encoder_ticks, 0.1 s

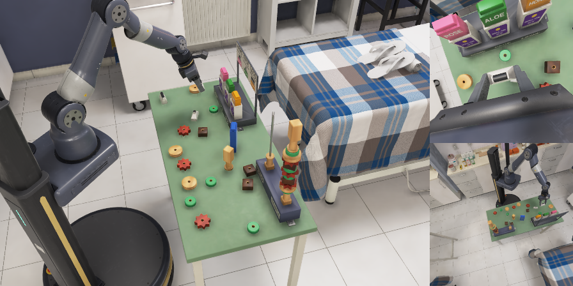R joints 12 49 80 -21 34 47, 607 -157 902, 27 -26 -93, -69 -73 0, 50. Torso joints 527. Base. Camera -528 -1029 1934, 59 42 -69, 55 -83 -4
2179,2602,2962,1808,2433,2588,50,527,0,0,2048

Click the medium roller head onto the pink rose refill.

2179,2645,2826,1850,2518,2535,40,527,0,0,2048
